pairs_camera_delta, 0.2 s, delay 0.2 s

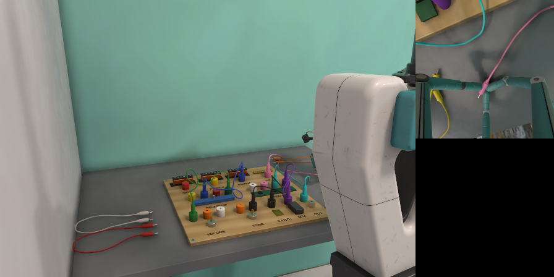R 416 162 1184, 1 95 31, 54 -26 80, 6, tips 0 -11 164, 6 6 165, -5 7 165. Base. Camera 516, -1 -95 -31

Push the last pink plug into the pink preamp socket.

position x=-15 y=-91 z=-34 rotation rx=+1.2 ry=-3.3 rz=+1.0 grip=-6 thumb thumb_x=+0 thumb_y=+13 thumb_z=-6 index index_x=-14 index_y=-10 index_z=-10 middle middle_x=+12 middle_y=-11 middle_z=-10 | base forward=+0 left=+0 turn_left=+0.0
